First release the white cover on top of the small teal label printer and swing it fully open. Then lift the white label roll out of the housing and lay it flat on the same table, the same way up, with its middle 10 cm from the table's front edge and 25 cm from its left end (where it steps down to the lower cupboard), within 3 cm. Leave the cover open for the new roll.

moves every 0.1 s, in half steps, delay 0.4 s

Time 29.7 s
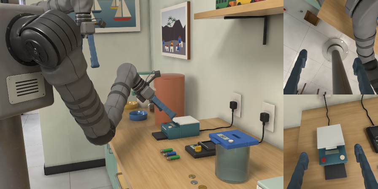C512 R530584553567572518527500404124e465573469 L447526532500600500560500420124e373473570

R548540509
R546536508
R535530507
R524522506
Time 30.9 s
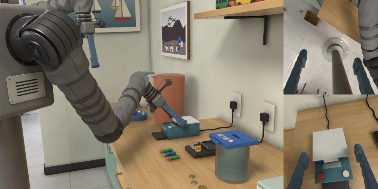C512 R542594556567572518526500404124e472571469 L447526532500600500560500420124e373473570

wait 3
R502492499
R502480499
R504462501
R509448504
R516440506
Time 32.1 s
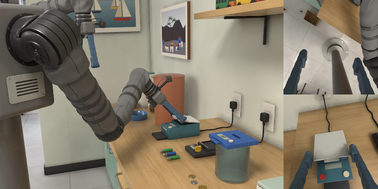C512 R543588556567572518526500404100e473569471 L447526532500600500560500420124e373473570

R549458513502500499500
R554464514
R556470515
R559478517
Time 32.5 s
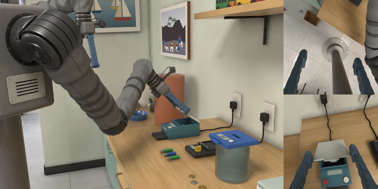C512 R548579558567572518526500404100e478564475 L447526532500600500560500420124e373473570

R561486516
R556492515
R549498513
R538500510
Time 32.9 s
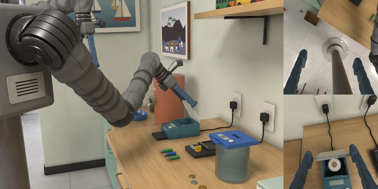C512 R557573560567572518526500404100e483558478 L447526532500600500560500420124e373473570

R529502508
hold
hold
hold
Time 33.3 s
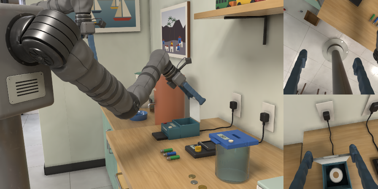C512 R566572562566572518526500404100e487553481 L447526532500600500560500420124e373473570

R502500499500500500516
hold
hold
hold
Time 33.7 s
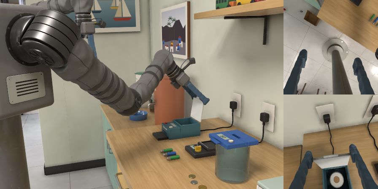C512 R569572563567572518526500404099e488552482 L447526532500600500560500420124e373473570

hold
hold
hold
hold
R487504497
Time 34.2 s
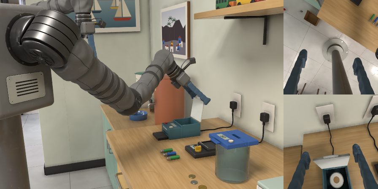C512 R569572563567572518526500404115e488552482 L447526532500600500560500420124e373473570

R473508493499500502500
R450518485498500507500
R434526479497500511460e478534481
R423544476496500514460
R423556476496500514460
R434564479496500514500
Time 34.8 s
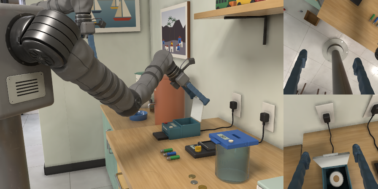C512 R567573563566573518526500404115e486554481 L447526532500600500560500420124e373473570

R446562484497502511460
R462552490496502509472
R474538495
R486522496
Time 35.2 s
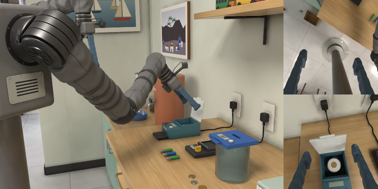C512 R554580559561577517527500404086e481561477 L447526532500600500560500420124e373473570

hold
hold
R500502500
hold
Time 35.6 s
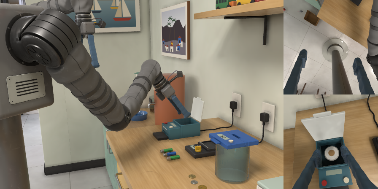C512 R548588557557580515526500403048e478564475 L447526532500600500560500420124e373473570

hold
hold
hold
R507512502
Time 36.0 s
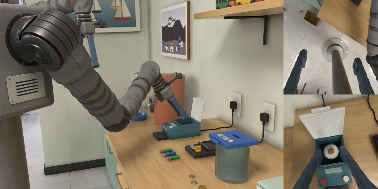C512 R548589557557581515526500403048e478564475 L447526532500600500560500420124e373473570

R514526504
R520542505
R523548506
R520544505501498502500
R516534506501498502511e509500495
hold
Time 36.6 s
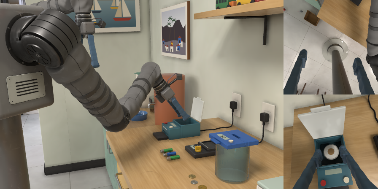C512 R549592557557581515526500403048e478564475 L447526532500600500560500420124e373473570

hold
hold
hold
hold
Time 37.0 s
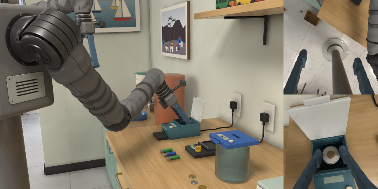C512 R552598558556581515526500404048e479563475 L447526532500600500560500420124e373473570

R502502499
R502510499
R500520500
R499530498
R498534499
R500530500
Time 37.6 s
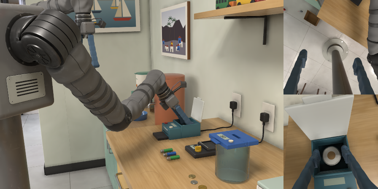C512 R552599558556581516527500404058e479563475 L447526532500600500560500420124e373473570

R500526500
R500520500
R498516499500500500500
hold
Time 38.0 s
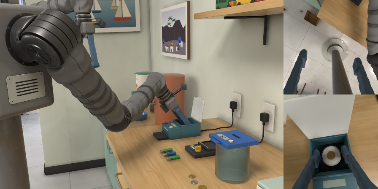C512 R552603558556581515526500404058e478564475 L447526532500600500560500420124e373473570

R498508499500500500490
hold
hold
hold
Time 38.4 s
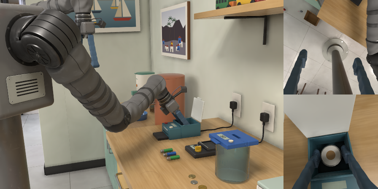C512 R553605558556581515526500404058e478564475 L447526532500600500560500420124e373473570

hold
hold
hold
hold
